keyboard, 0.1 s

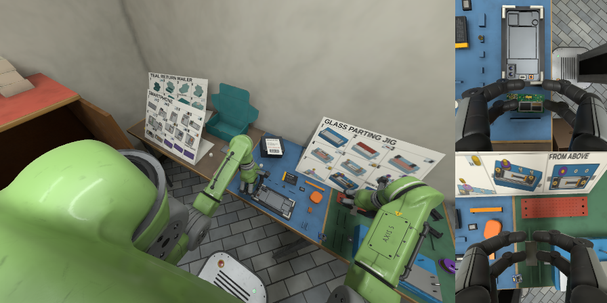R 495 586 222, 21 94 27, 83 -3 -56, 8, tips 18 -14 129, 18 10 128, -18 15 131, -18 -15 131. L 125 642 321, 30 93 -21, -56 -1 -83, 24, tips 18 23 130, 18 -17 129, -18 -28 131, -18 28 131. Base. Camera 696, 0 76 65, 100 0 0

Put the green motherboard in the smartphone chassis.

R> x1 L> d15 f5 s7 x1
